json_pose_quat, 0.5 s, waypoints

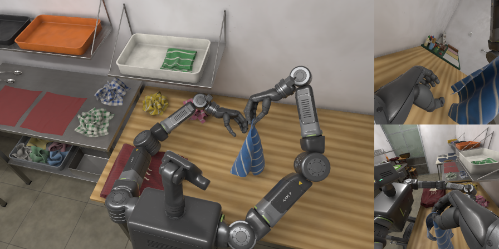R 433 -198 390, -69 16 -71, 22 98 0, 0, tips 15 44 122, 22 56 125, 4 56 125, -13 52 122, -27 54 109. L 547 -134 166, -72 -55 -42, -61 79 0, 36, tips 15 -21 124, 21 -73 125, 4 -72 125, -13 -73 122, -28 -75 109. Base. Camera -301 -256 1293, 58 25 -78, 27 -96 -10
{"right": {"position": [0.433, -0.198, 0.390], "rotation": [0.381, -0.100, -0.918, -0.043], "gripper": 0.000, "thumb": [0.015, 0.044, 0.122], "index": [0.022, 0.056, 0.125], "middle": [0.004, 0.056, 0.125], "ring": [-0.013, 0.052, 0.122], "little": [-0.027, 0.054, 0.109]}, "left": {"position": [0.547, -0.134, 0.166], "rotation": [0.509, 0.270, -0.799, 0.174], "gripper": 0.036, "thumb": [0.015, -0.021, 0.124], "index": [0.021, -0.073, 0.125], "middle": [0.004, -0.072, 0.125], "ring": [-0.013, -0.073, 0.122], "little": [-0.028, -0.075, 0.109]}, "base": [0.000, 0.000, 0.000]}

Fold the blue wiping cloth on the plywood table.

{"right": {"thumb": [0.017, 0.057, 0.116], "index": [0.021, 0.046, 0.121], "middle": [0.005, 0.051, 0.123]}, "left": {"position": [0.539, -0.138, 0.163], "rotation": [0.508, 0.277, -0.796, 0.178], "thumb": [0.015, -0.023, 0.124], "index": [0.021, -0.072, 0.125], "ring": [-0.013, -0.072, 0.122], "little": [-0.028, -0.074, 0.109]}}
